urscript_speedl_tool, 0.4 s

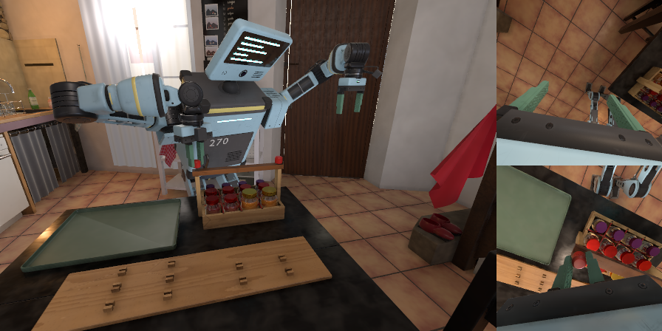R -169 228 681, -1 100 0, 65 0 76, 25. L 407 93 931, 0 100 0, -84 0 -55, 110. Base. Camera 1172, 0 33 94, 100 1 0

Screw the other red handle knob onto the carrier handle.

speedl(in_tool([-0.003, -0.001, 0.007, -0.01, 0.02, -0.68]), a=5) # right
rq_move(252) # right
speedl(in_tool([0.000, 0.000, 0.000, 0.00, 0.00, 0.00]), a=5) # left
rq_move(0) # left
set_base([0.000, 0.000, 0.000])
